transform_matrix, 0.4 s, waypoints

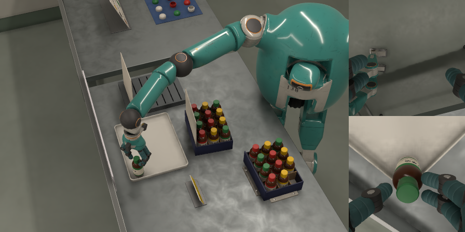R 510 -610 107, -1 -1 -100, 29 96 -1, 33, tips 0 -26 145, 12 24 147, -12 24 147. L 296 483 287, 0 0 -100, 100 9 0, 90, tips 0 54 146, 12 -53 147, -12 -53 147. Base. Camera 1572 -209 1619, -64 -15 -75, -18 98 -4
right matrix: -0.956 0.293 -0.011 0.510 0.293 0.956 -0.012 -0.610 0.007 -0.015 -1.000 0.107; gripper: 0.033; thumb: 0.000 -0.026 0.145; index: 0.012 0.024 0.147; middle: -0.012 0.024 0.147
left matrix: -0.090 0.996 -0.005 0.296 0.996 0.090 -0.001 0.483 -0.001 -0.005 -1.000 0.287; gripper: 0.090; thumb: 0.000 0.054 0.146; index: 0.012 -0.053 0.147; middle: -0.012 -0.053 0.147
base: 0.000 0.000 0.000

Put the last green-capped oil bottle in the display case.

right matrix: -0.956 0.292 -0.010 0.511 0.292 0.956 -0.012 -0.609 0.006 -0.015 -1.000 0.107; gripper: 0.019; thumb: 0.000 -0.018 0.145; index: 0.012 0.015 0.147; middle: -0.012 0.017 0.147
left matrix: -0.091 0.996 -0.005 0.296 0.996 0.091 -0.002 0.483 -0.002 -0.005 -1.000 0.287
